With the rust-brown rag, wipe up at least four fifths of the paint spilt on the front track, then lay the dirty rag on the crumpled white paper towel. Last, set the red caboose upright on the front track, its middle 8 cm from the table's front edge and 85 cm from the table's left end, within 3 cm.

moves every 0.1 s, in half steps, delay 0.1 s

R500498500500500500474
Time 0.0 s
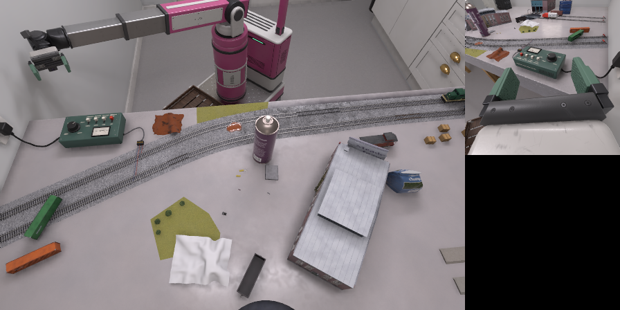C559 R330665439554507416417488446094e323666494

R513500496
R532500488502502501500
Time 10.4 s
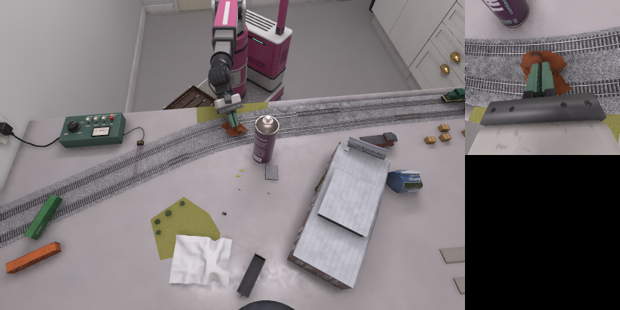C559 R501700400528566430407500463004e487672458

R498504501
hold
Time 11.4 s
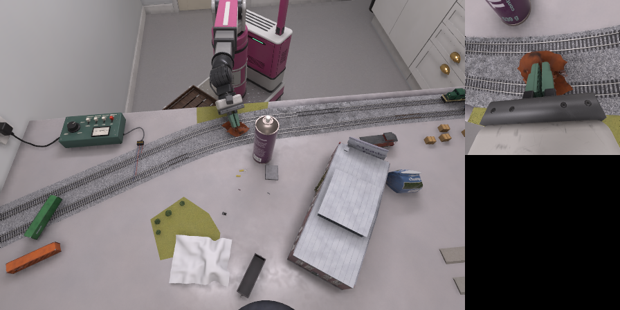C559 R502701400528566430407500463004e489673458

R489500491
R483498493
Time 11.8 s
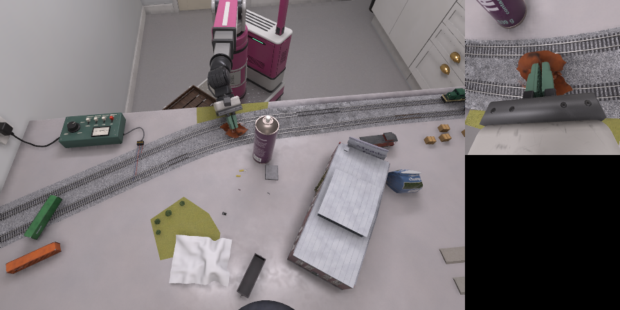C559 R500701398528566430407500463004e487673457

R490500509
R496500516
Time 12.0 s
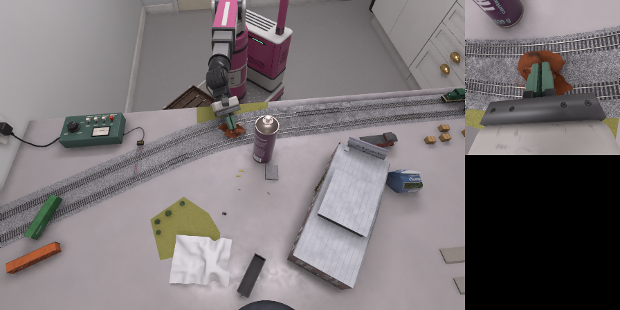C559 R498701399528566430407500463004e485674457

R508500519
R516500520
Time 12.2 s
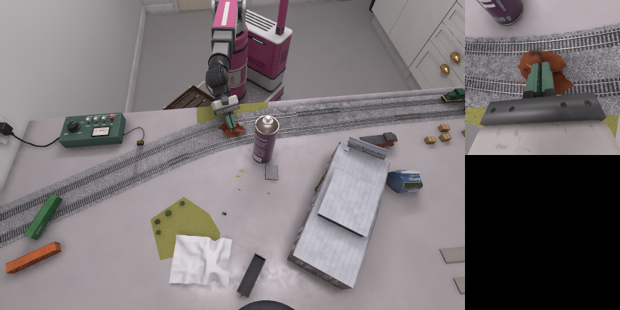C559 R499701400528566430407500463004e485674458

R525502515
R528502508
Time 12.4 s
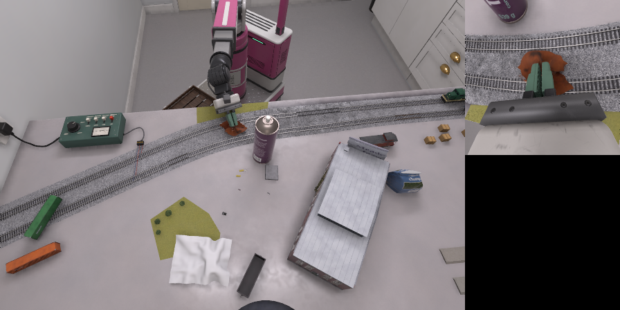C559 R501701402528565430407499463004e487674460

R523502499
R512500490
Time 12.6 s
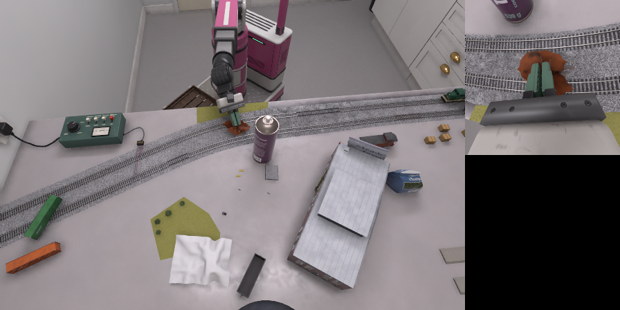C559 R504701402528565430407499463004e489674461

R497500484
R485500479
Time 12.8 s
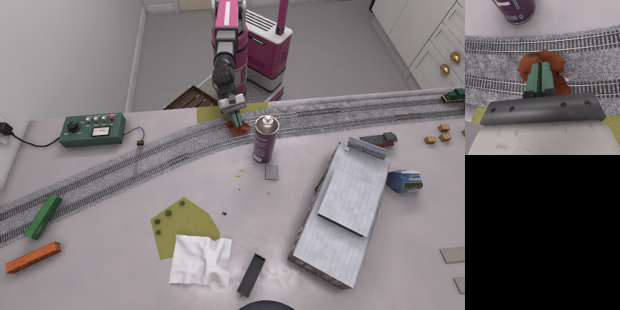C559 R504701401528566430407500463004e490674460

R475498480
R469498486
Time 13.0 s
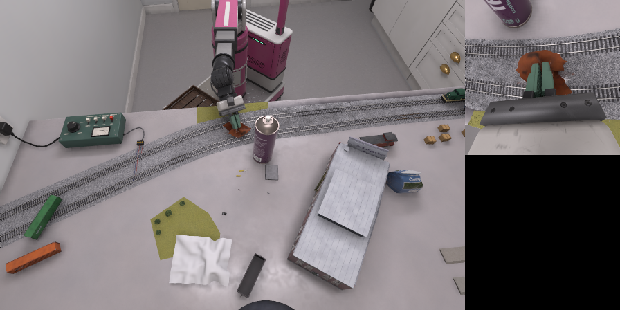C559 R503701398528566430407500463004e489674458

R470498497
R476500505
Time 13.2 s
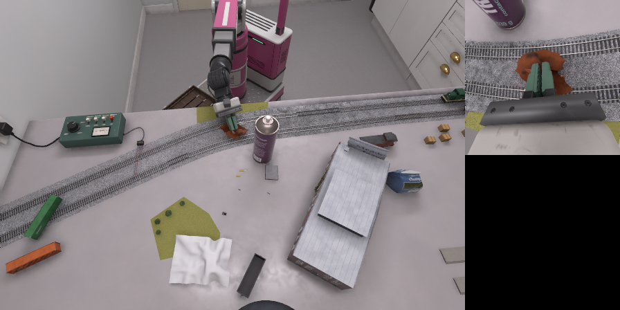C559 R499701397528566430407500463004e487674456

R489500514
R499500519
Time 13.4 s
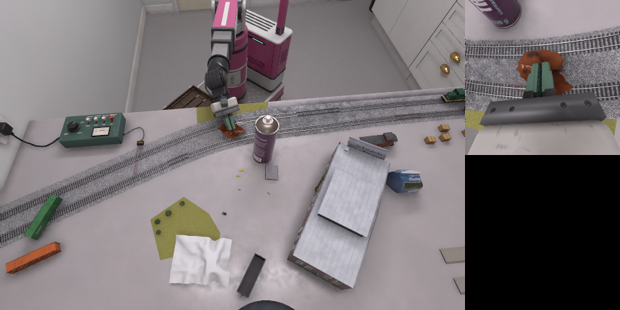C559 R497701398528566430407500463004e485674456

R512502519
R522502518502500499500
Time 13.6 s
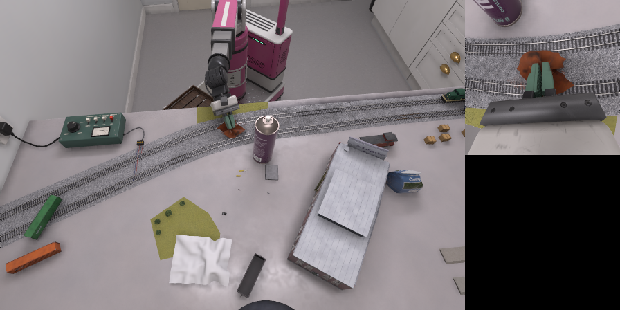C559 R498701399528565429407499463004e485674458

R522502510
R515502502
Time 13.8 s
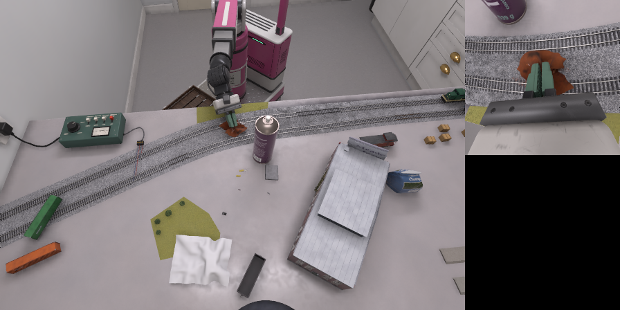C559 R500701401528565430407500463004e486674459

hold
hold
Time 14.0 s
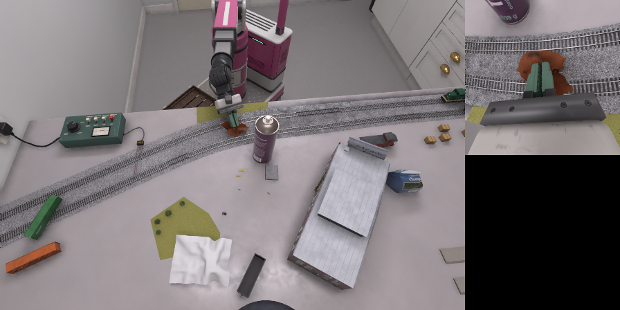C559 R502701401528566430407500463004e488674460

hold
R497492489
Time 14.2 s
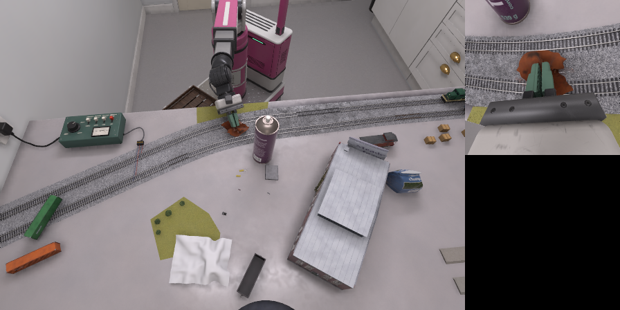C559 R502701401528566430407500463004e488674459

R492482473
R487470456
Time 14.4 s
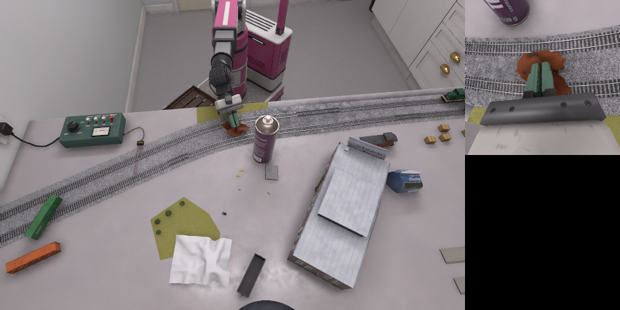C559 R501700399528566430407500463004e488673459

R483460444
R478452427498502499500
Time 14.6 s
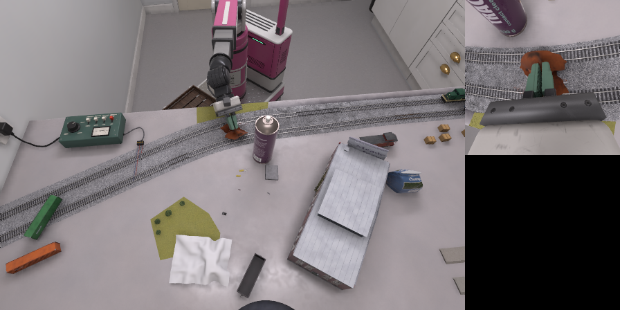C559 R500697394528566430407500463004e487671454

R474448414
R473450404498502499500
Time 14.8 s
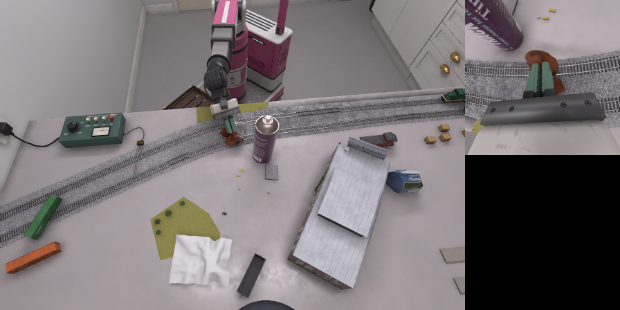C559 R498692386528565429407500464004e485666447

R474452401498502499500
R474456399496502499500
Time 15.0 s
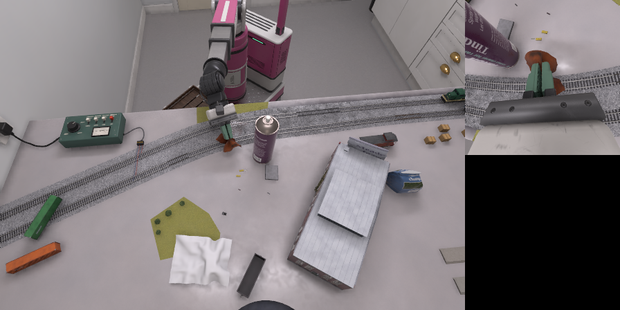C559 R495687375527565429407500464004e483662436

R475462397496502499500
R475466397496502499500
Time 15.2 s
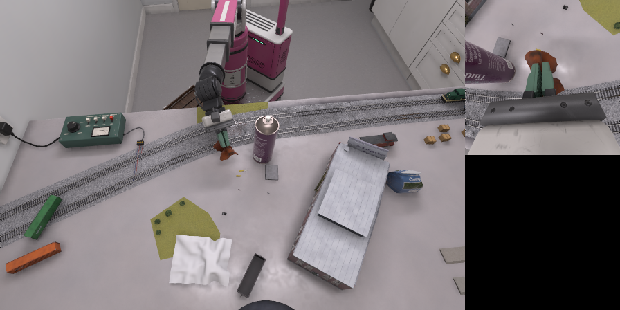C559 R492682364527564428406500465004e480658426

R477468396496504499500
R477472394496504499500
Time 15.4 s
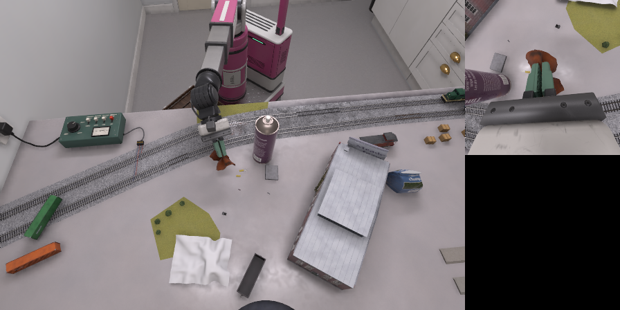C559 R490679352527563427406500466004e478655415

R477478394498504499500
R477482394497502497500
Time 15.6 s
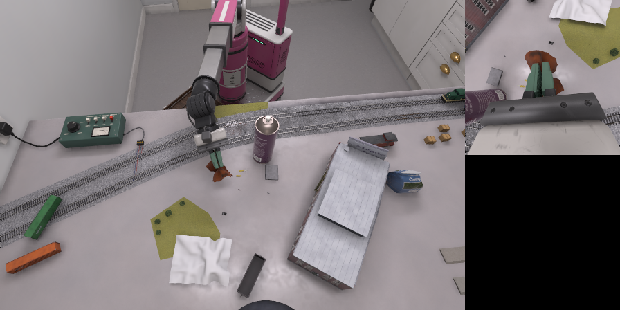C559 R488677341526562426406500467004e477653404

R478484394495502497500
R478488392496504499500
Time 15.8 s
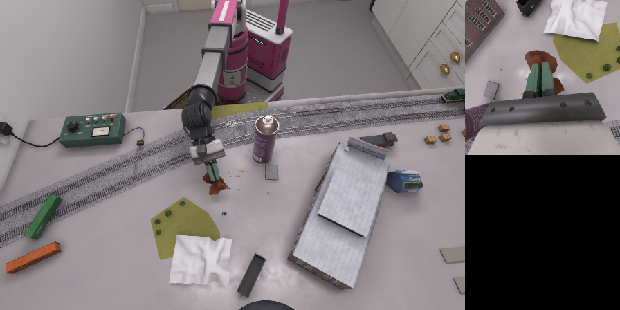C559 R486675329526561425405500468004e474651393

R478494392496504499500
R476502392
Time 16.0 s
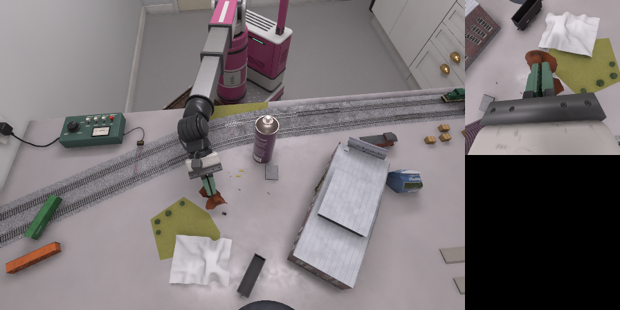C559 R484674317525560424405500469004e473651381

R478508394498502499500
R479516396496502499500
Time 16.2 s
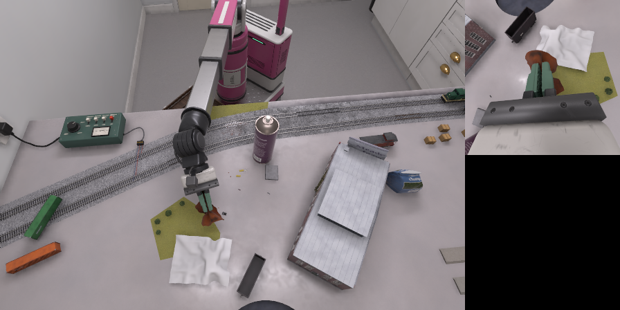C559 R481675305525559423405500470004e471651370

R480524398496502499500
R481540408
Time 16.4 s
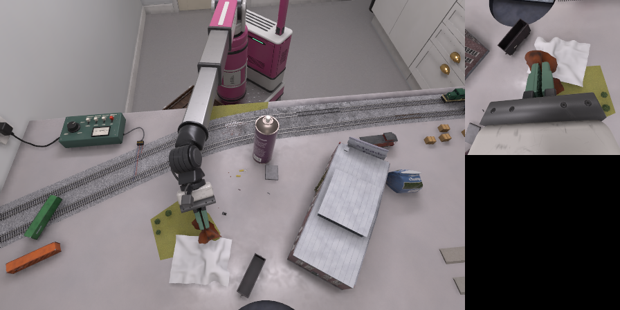C559 R479677294524557422405500470004e469653359

R485552421
R488556447
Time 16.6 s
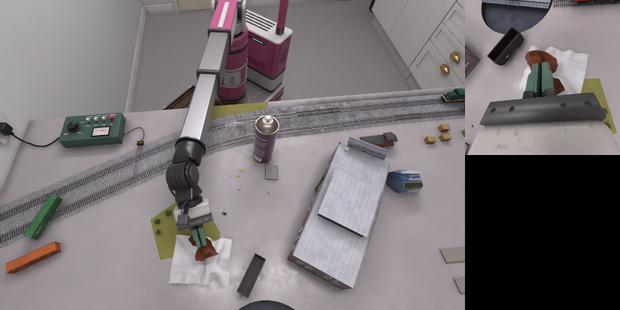C559 R478683284524557422404500471004e467657349

R493554469
R496542487
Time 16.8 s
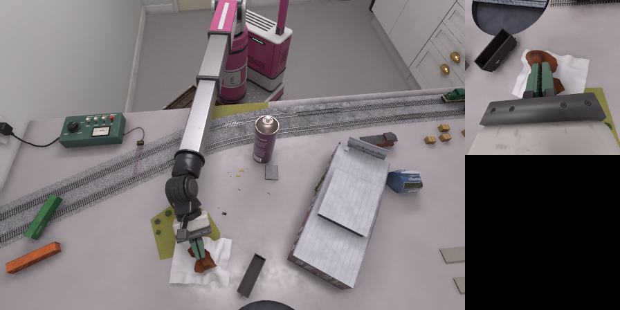C559 R477689279524557421404500471004e466663342

R497526497
R498512501
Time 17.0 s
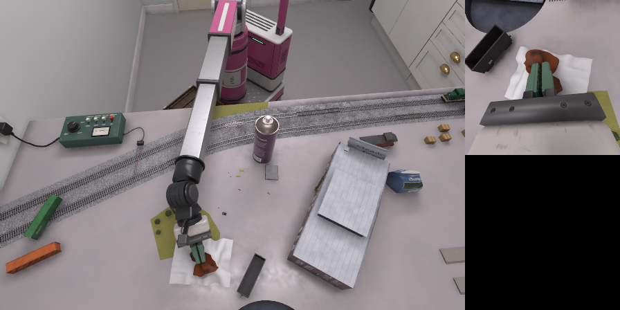C559 R476693277524557421404500471004e466668340

hold
hold
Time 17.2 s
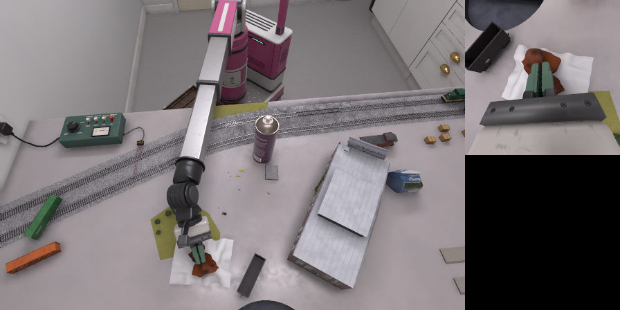C559 R476694277524557421404500471004e466670340

hold
hold
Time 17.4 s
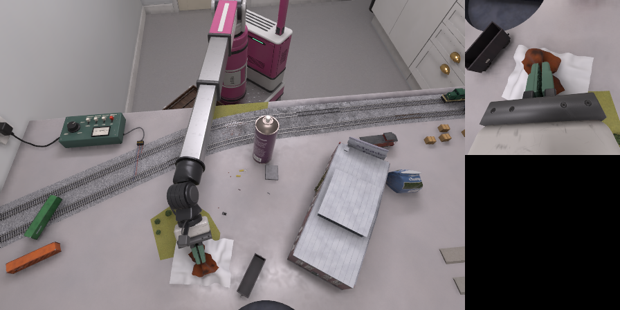C559 R476694277524557421404500471004e466670340

hold
R499496502
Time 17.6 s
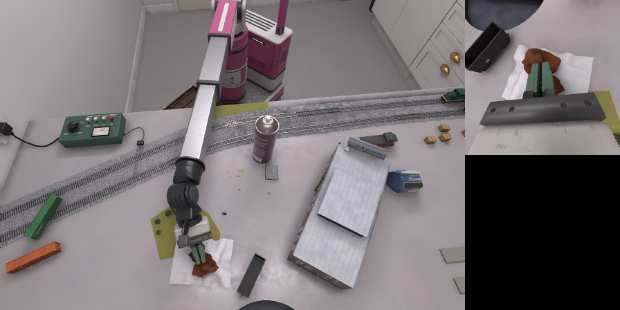C559 R476694277524557421404500471004e466670340

hold
hold
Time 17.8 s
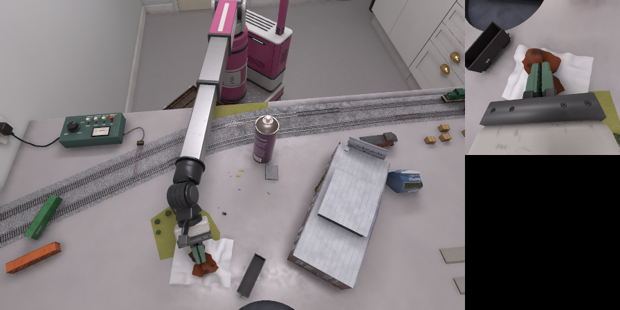C559 R476694277524557421404500471004e466670340

hold
R498498501500502500540
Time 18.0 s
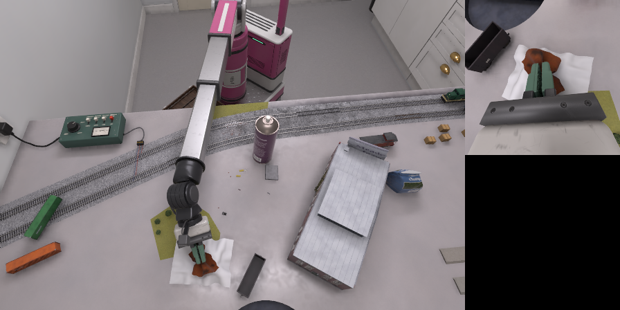C559 R476694277524557421404500471004e466670340

R498498501500502500540
R501496502499500498540
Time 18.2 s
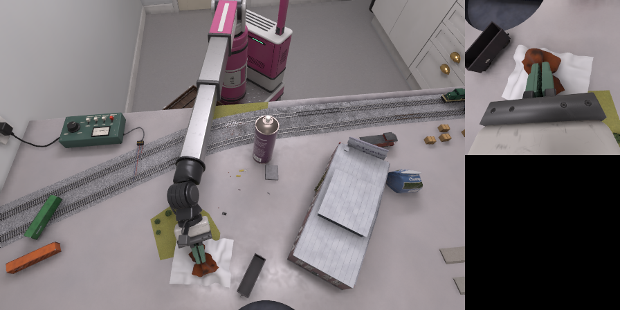C559 R476695277523557421404500471028e466670340

R499496502499500498531
R498496501500500500500
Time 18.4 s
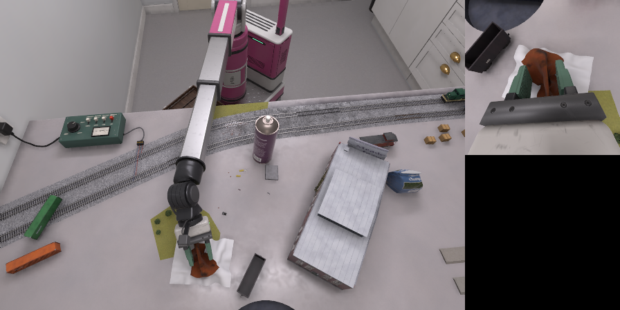C559 R477694277524557421404500471044e466670341

hold
R501490504
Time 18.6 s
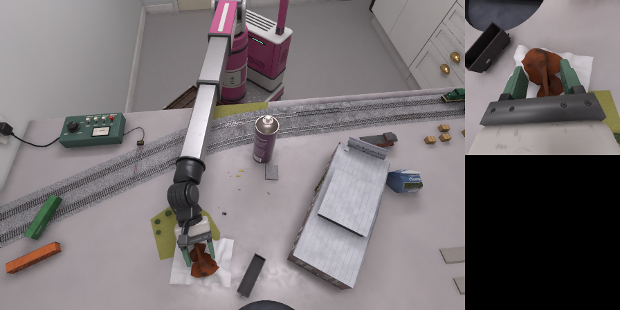C559 R477694277524557421404500471059e466670340

R503478511
R513462521
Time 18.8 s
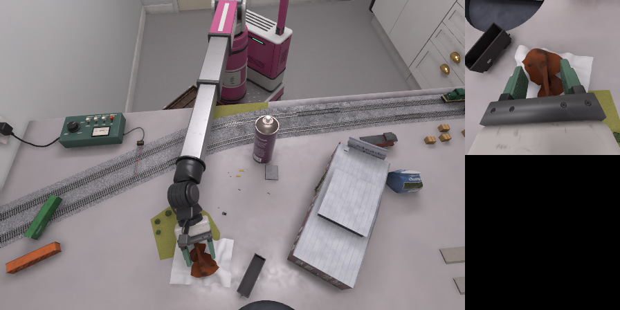C559 R477693278524557421404500471059e466669341

R522450531500498500500
R535438542500494500500
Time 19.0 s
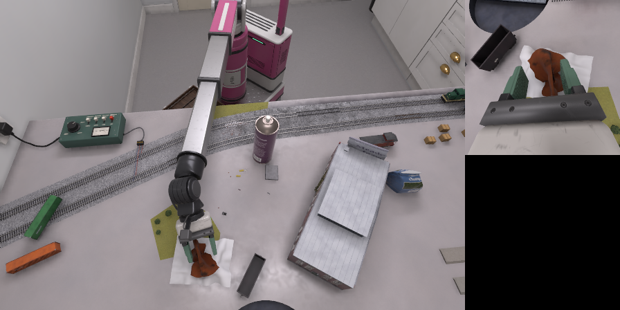C559 R480688281524557421404500471059e469664344

R549430552502490499500
R562430559502486501500
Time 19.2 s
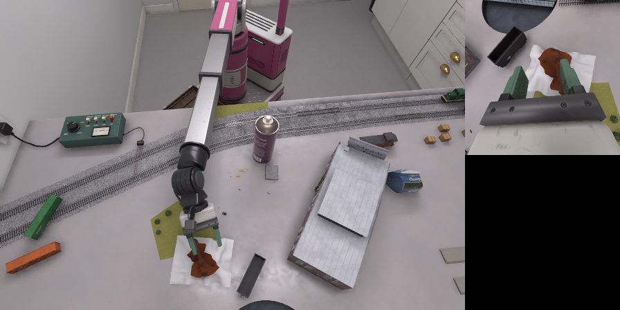C559 R483682285526557422405500468059e470660347

R569432563502484501500
R573440564502482501500
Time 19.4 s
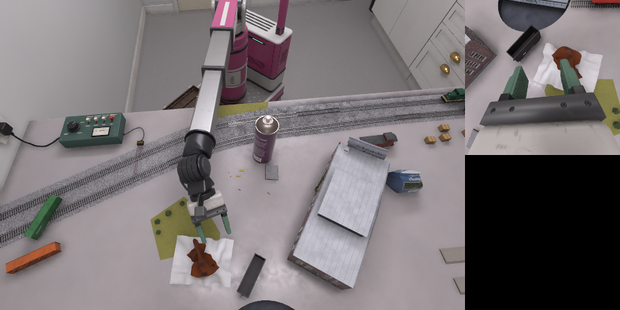C559 R490675292530558424407500463059e475653352

R576444565502480501500
R580448564502478499500
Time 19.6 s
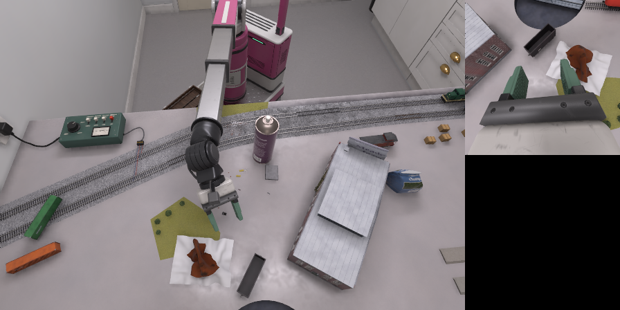C559 R498669299534559427410499457059e480647357

R582452565502478501500
R582456565502478501500
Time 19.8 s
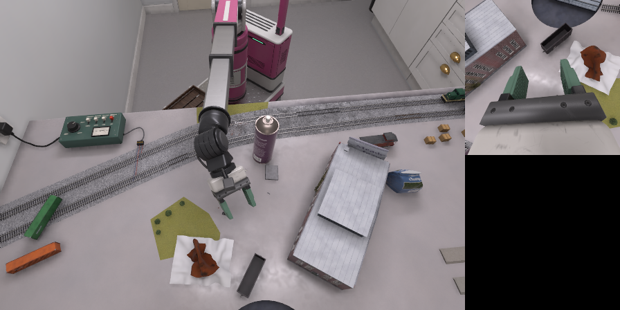C559 R507664306540560431414500450059e486642362

R587460566504476501500
R589462565504474501500
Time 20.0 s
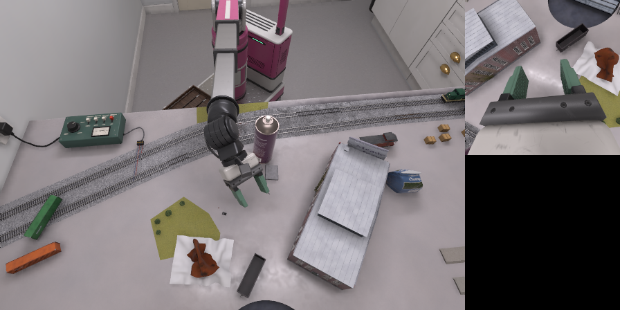C559 R519659315547561436419500441059e495636370

R589466565502474501500
R589470565503472503500
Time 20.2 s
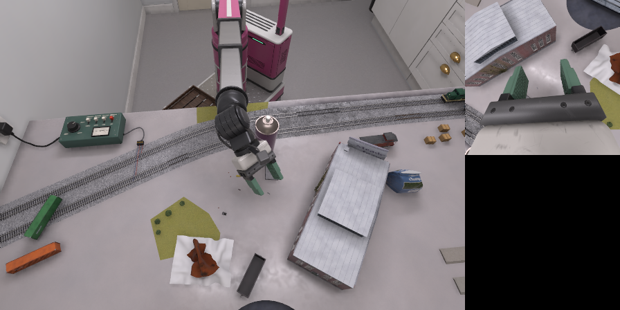C559 R527656320551562440424500435059e498633372

R589472565503472503500
R590474565503472503500
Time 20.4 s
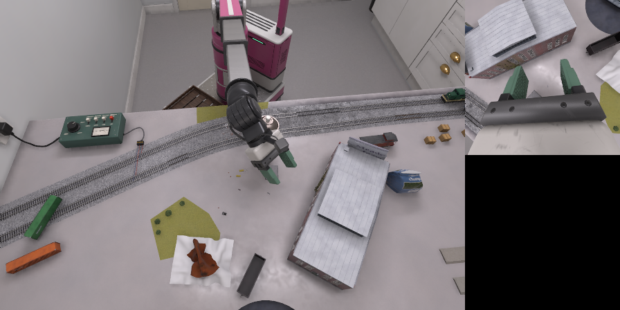C559 R536653327556564447431499428059e505630376

R592480564503472503500
R594484564503472503500
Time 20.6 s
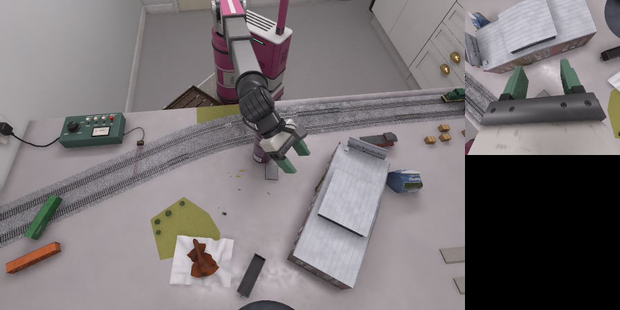C559 R549650336561565455441499419059e516626381

R592486564502472501500
R594488564502472501500
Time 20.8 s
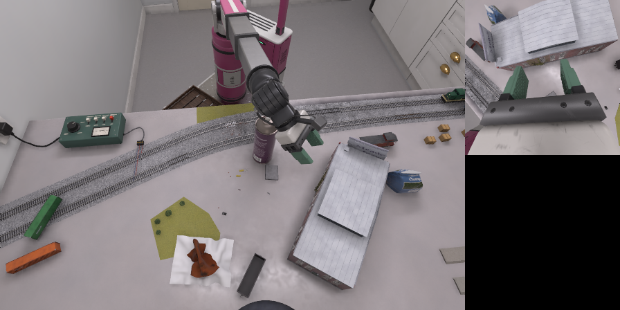C559 R557650341563566460447499415059e520626383

R594492562503472503500
R596496561503472503500
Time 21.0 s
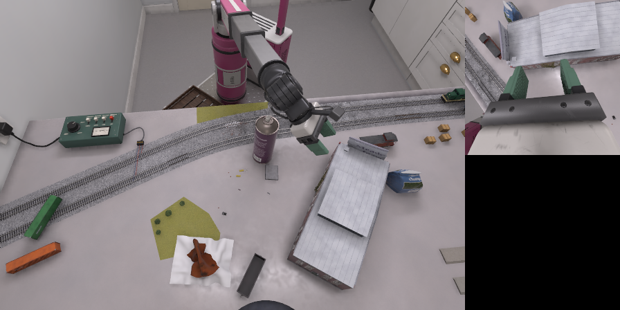C559 R570649349567568470459500409059e532624387

R596500561501474504500
R593504560501474504500
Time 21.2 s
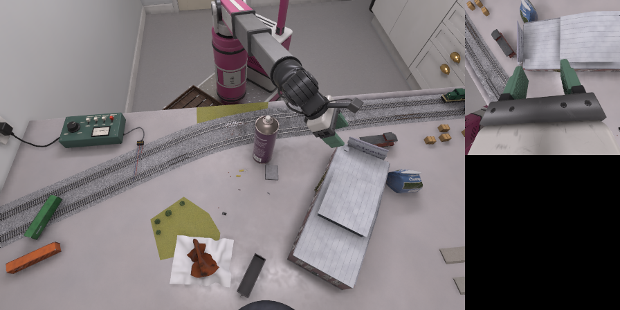C559 R581649356569569477468500405059e541624390

R594510557501474504500
R594516555501474504500
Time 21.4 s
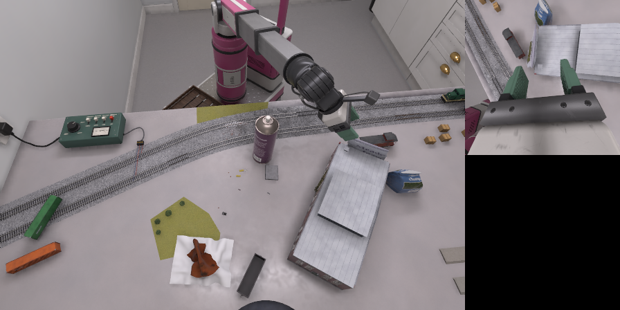C559 R588650360569570482475500403059e545624391

R595522553501476504500
R595528551501478502500
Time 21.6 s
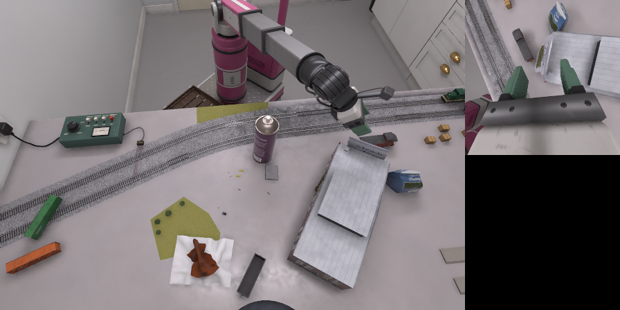C559 R599652366569571489485500401059e555625394

R592534548501478502500
R588542542501480502500
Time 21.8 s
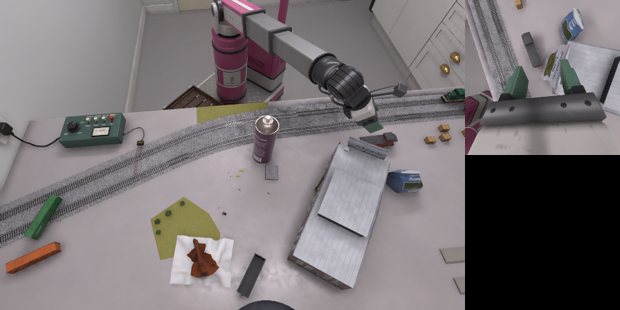C559 R609656372569572494493500400059e564628396

R587552539501480502500
R583560533501482502500
